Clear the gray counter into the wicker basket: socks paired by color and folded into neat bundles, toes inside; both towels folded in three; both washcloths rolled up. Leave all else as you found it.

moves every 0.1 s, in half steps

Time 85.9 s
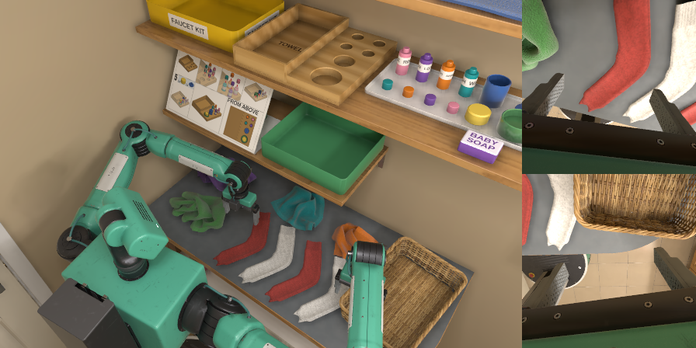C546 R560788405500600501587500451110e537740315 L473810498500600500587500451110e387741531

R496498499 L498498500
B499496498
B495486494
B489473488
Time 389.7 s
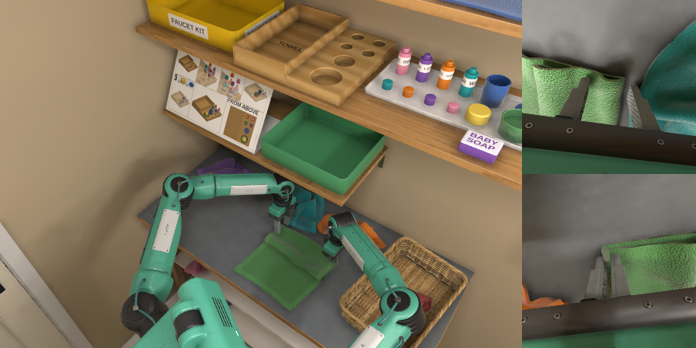C546 R554838472494600504435500424006e582764381 L509840508497599485562513578049e423764489

hold
L500500498
L499500498
L499500498
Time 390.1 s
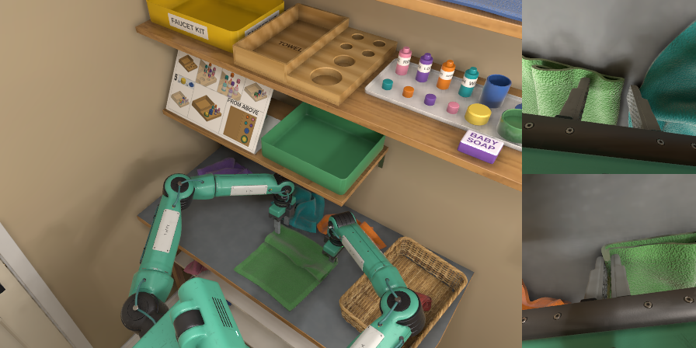C546 R554838472494600504435500424006e582764381 L509840508497599485562513578049e423764489

L500500498
L500500498500500500475
hold
hold
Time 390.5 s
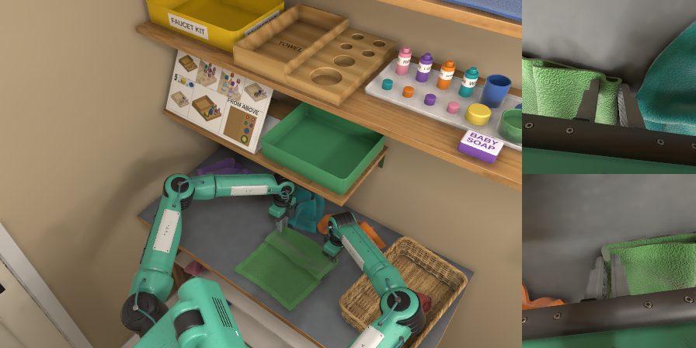C546 R554838472494600504435500424006e582764381 L509841508497599485562513578024e423764489

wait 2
L499500498
L499500498500500500490
L500500498500500500490
L500500498502500500492
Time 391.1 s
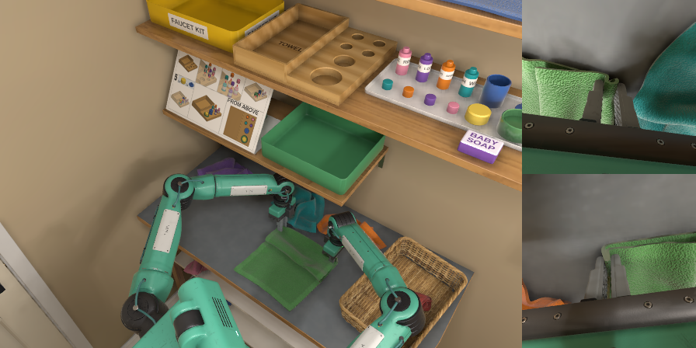C546 R554838472494600505435500424006e582764381 L509841508497599485562513578015e423764489

L501500496502500500492
L501500496500500500494
L501500496500500500494
L499500498500500500494
hold
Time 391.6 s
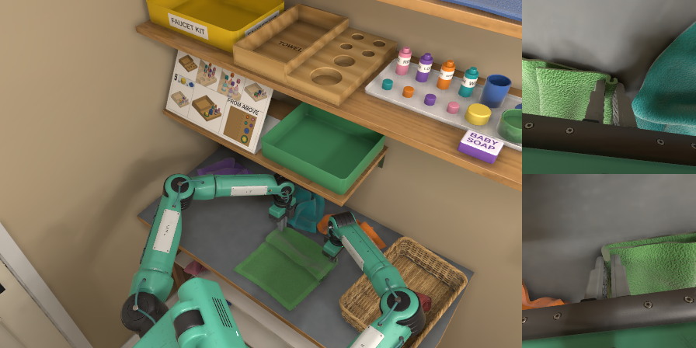C546 R554838472494600505435500424006e582764381 L509841508497599486561513578011e423764489

hold
R496488493502500499500 L496486493505500495500
R491474487507498498500 L491470487509502490500
R484460480509498496500 L485454484512502484500
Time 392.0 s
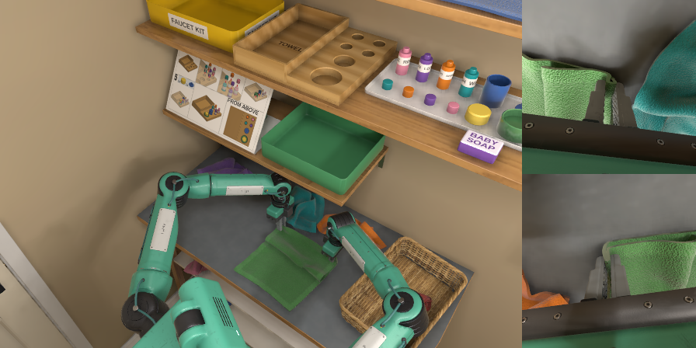C546 R553834471496600508436503424006e583762380 L508837507502599490563506578011e419762489

R481454477509498496490 L482448481517502482500
R482450475512498495500 L481448479517502482500
R480452474512498495500 L481448477515500483500
R478452472512498495500 L478448474512500484500
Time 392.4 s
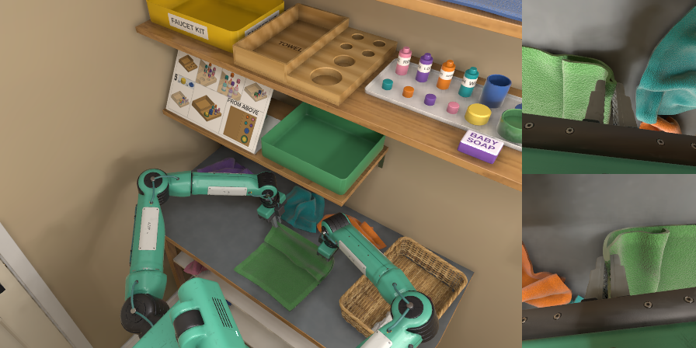C546 R549825466499599515437511423005e585754373 L504827503515599501563490577011e405757488

R476452471514498493500 L474452473512500486500e447478489
R477452469514500493500 L472454470511500488500
R475454467515500491500 L473454468511502488500
R476456465515500491500 L473456467509502488500
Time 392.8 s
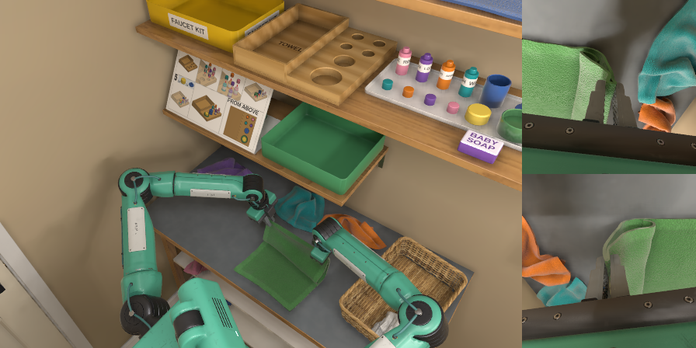C546 R543814459505596527438524425005e587746366 L498816496526596510562475575011e392752485

R471456466514498493500e497460472 L471458466509500488500
R471458466512498493500 L469460466511500490500
R472462464511500490500 L469462466510500492500
R477468469508500492500 L474468471508500494500
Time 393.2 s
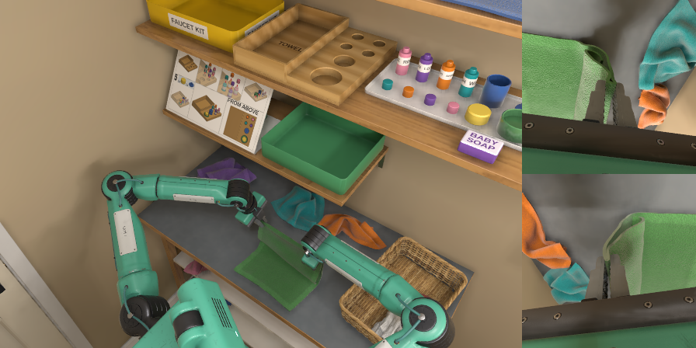C546 R537806452511593536441535427005e586737360 L492807489533593518559465572011e381752482

R481476477505500495500 L481476477507500496500
R489486485 L489488487
hold
L500498498
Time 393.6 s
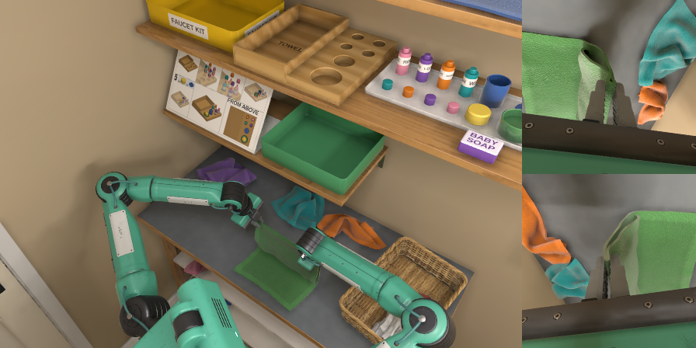C546 R535803450512592537441537428005e585734358 L490805487535592520559462572011e377751480

hold
R500498498502500499500
hold
hold
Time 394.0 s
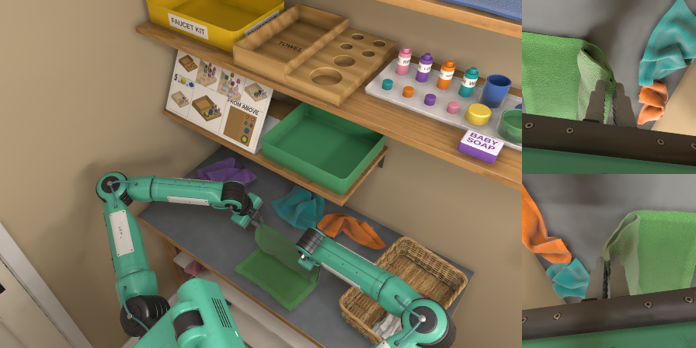C546 R535803450513592537441537428005e585734358 L490805487535592520559463572011e377751480

hold
hold
hold
hold
hold
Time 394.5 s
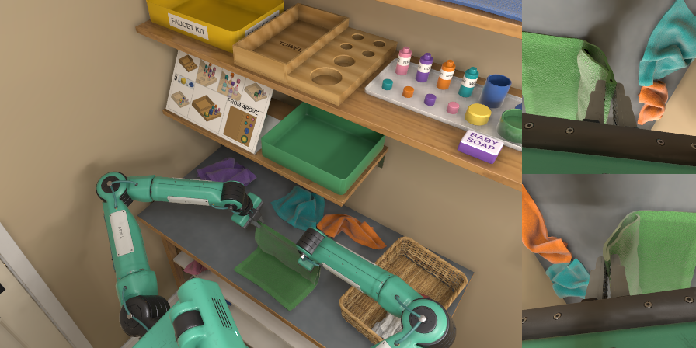C546 R535803450513592537441537428005e585734358 L490805487535592520559463572011e377751480

hold
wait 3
R488502483 L488502483
R473506467498502500500 L475506467e481500493
R462510453498502501500 L465512458500502502500e473504491
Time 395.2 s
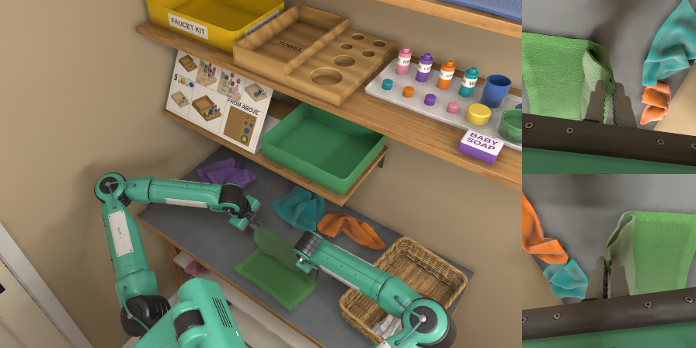C546 R532804447513592537441537428005e585733358 L487806484535592520559462572011e375752480

R459518451498502501500 L462518453e473512493
R462526453 L466528456498502501500e477516494
R462534455498504500500 L469534459499502504500
R465542458496504499500 L470542462
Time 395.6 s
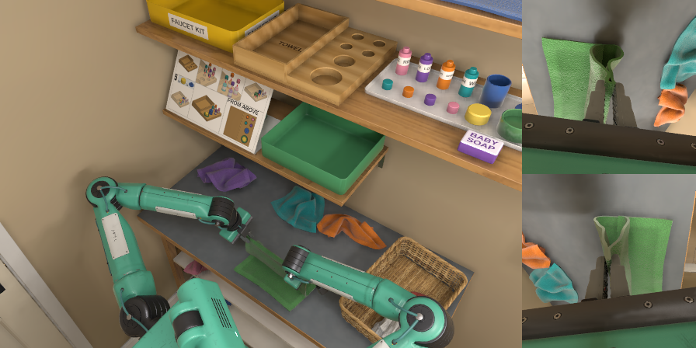C546 R523810437513593535439535429005e583732359 L479812474533592518561464571011e369755478

R468548463496504499500 L472550464501500504500
R469554466496504499500e484508531 L473554467501500504500
R473556468496502499500e484508533 L477556469501500504500
R477558469497502497500 L480558474501500504500
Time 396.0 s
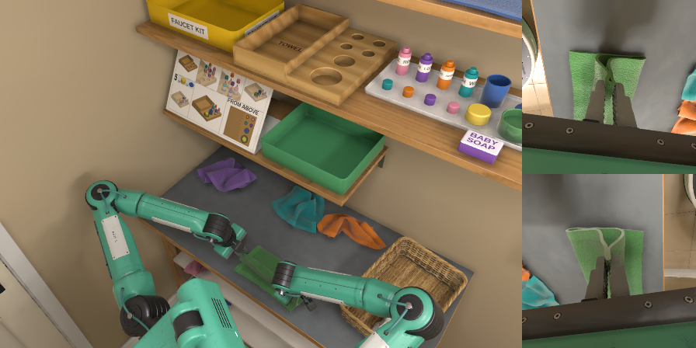C546 R517821430515594532438534429005e580733366 L474823468531593519562465571011e367759478

R480556472 L483558477503500505500
R484550480499502498500 L488550483
R489540485499504498500 L491540485501500502500e509508506
R494522490 L494522492
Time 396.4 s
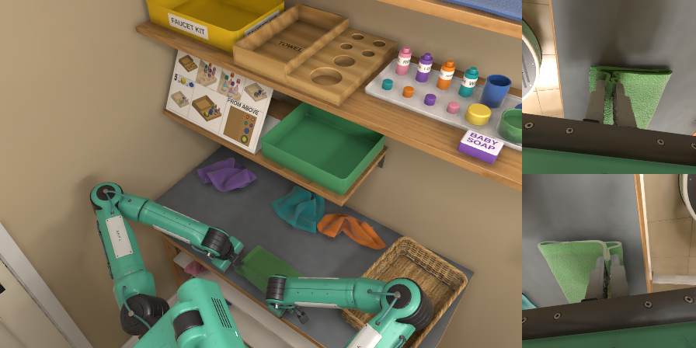C546 R513834426517594530437534430005e577738373 L470836464529594520563466570011e368763480

hold
R501498496500500500500
R500498498
hold
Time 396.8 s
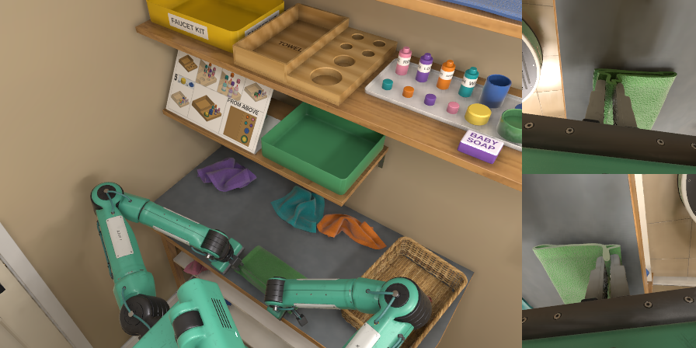C546 R513835425518594530437534430005e577738374 L470837463528594520563466570011e368763480

hold
R494494490498500501529 L495494488497500503523
R488490481495500505540 L488490481495500505534
R487486478492500508500 L486486480494500507500
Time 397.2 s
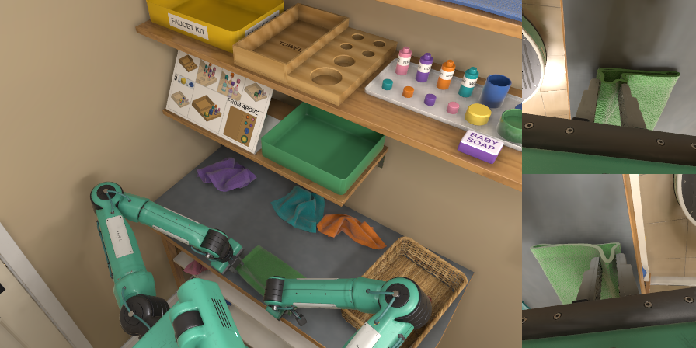C546 R512834424517594528437532429019e577738373 L469836462527594519563468571026e368762480

R488484483492500508500 L488484483492500508500
R492488490495500505500 L493488488
hold
hold
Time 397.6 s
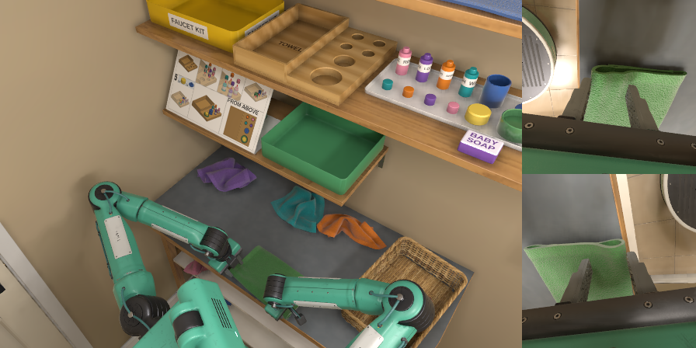C546 R510832421512596523436526428045e578738372 L467834460523596515564474572045e368761479

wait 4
R502500499
hold
hold
hold
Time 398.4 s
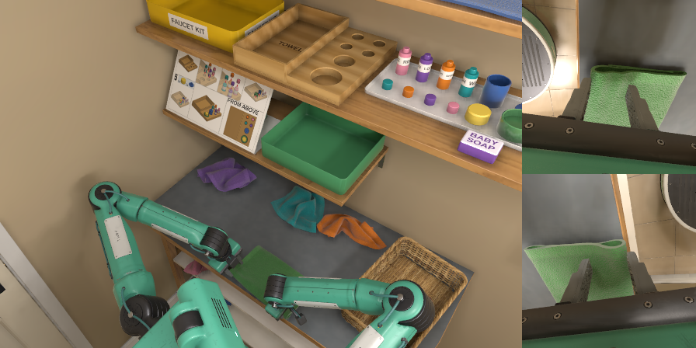C546 R510832421512596523436526428045e578738372 L467834460523596515564474572045e368761479

R503472495494500507508e511490480 L498470500494500507509
R508444494489500512511 L497444505489500512512
R515432498489500510500 L498432510487500511500
R520434503490500508500 L498432516489500510500
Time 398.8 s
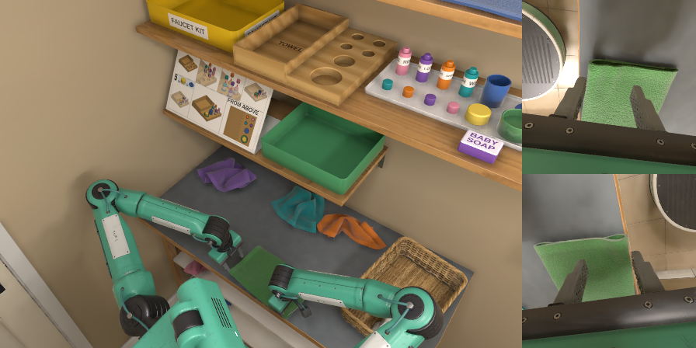C546 R511824421507598518434518427056e582736365 L467826461518598509565481573057e367757478

R525434508492500508500 L501432527492500508500e504474493
R530436512492500508504 L506434533492500506503e510472494
R536442513492500506500 L510440533494500507500
R533450515495500505500 L510450533494502507500
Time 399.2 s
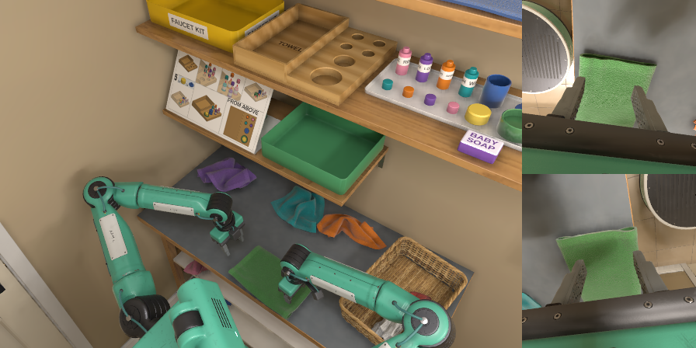C546 R517810423501599511434509426060e586735357 L467812468512599503566490574060e369752477

R520470509 L505470522
hold
hold
hold
